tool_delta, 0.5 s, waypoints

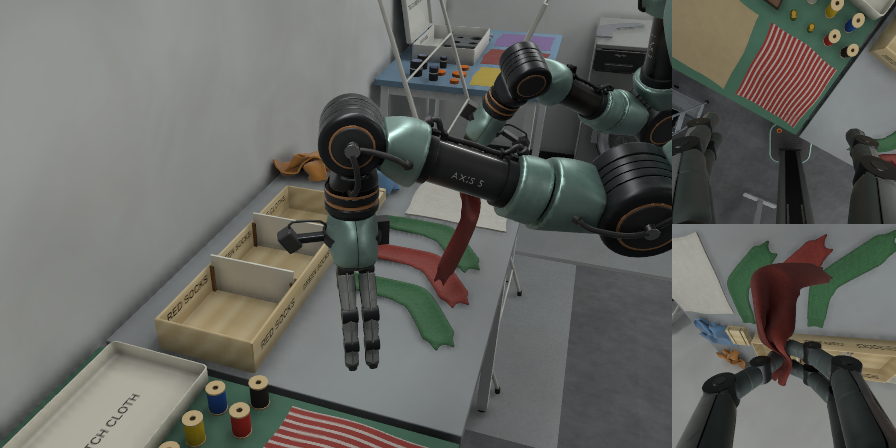R 218 512 1120, -35 86 37, -40 22 -89, 0, tips 0 -9 144, 12 9 145, -12 9 146. L 14 488 630, 0 100 0, -13 0 99, 126, tips 0 75 145, 12 -74 147, -12 -74 147. Base. Camera 800, -1 50 87, 100 1 0

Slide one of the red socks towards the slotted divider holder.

R547494499502503499499t500505498i500496498m500497499 L500500500500500500500 B500500500
